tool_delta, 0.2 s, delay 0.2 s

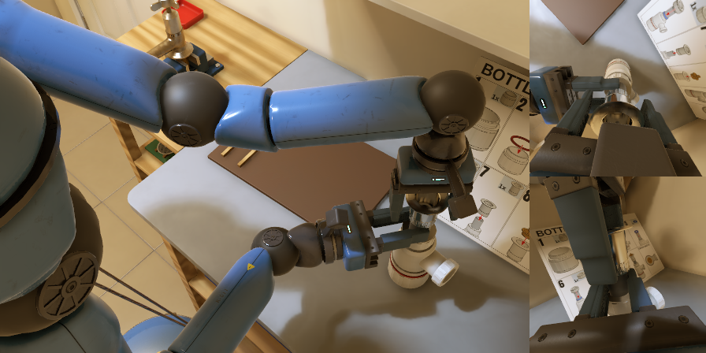R 169 722 448, 99 0 17, 17 0 -99, 31. L 177 685 450, 0 100 0, 100 0 -4, 75. Camera 884, -7 79 61, 100 9 0

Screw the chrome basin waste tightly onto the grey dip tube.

R500500500500500500489 L500500500500500445475
